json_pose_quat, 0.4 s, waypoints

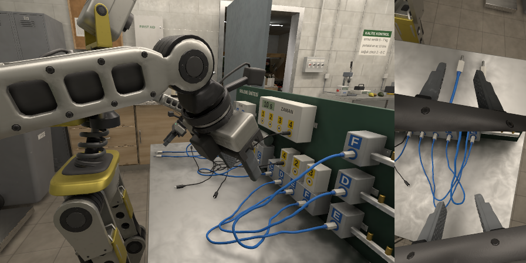R 341 -395 285, 54 25 -81, 42 -91 0, 45. L 245 310 90, -67 5 -74, 7 100 0, 45. Base. Camera 197 -696 445, 20 94 -29, 98 -21 1
{"right": {"position": [0.341, -0.395, 0.285], "rotation": [0.067, -0.928, -0.204, -0.303], "gripper": 0.045}, "left": {"position": [0.245, 0.310, 0.090], "rotation": [0.360, -0.033, -0.932, -0.011], "gripper": 0.045}, "base": [0.000, 0.000, 0.000]}

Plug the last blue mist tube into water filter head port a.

{"left": {"position": [0.240, 0.315, 0.082], "rotation": [0.359, -0.071, -0.930, -0.025]}}
